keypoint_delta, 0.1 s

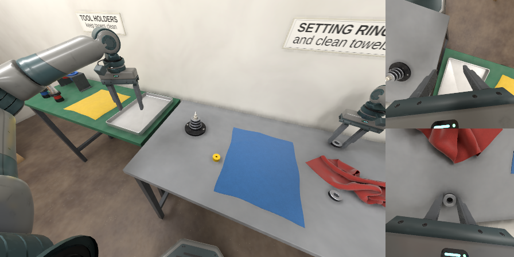R 714 508 440, 0 100 0, -80 0 60, 43. L -284 351 521, 0 100 0, -100 0 -5, 85. Base. Camera 1350, 0 68 73, 100 0 0

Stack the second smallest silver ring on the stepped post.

R454469508493500506509500494 L499500500501500499501499499 B500500500
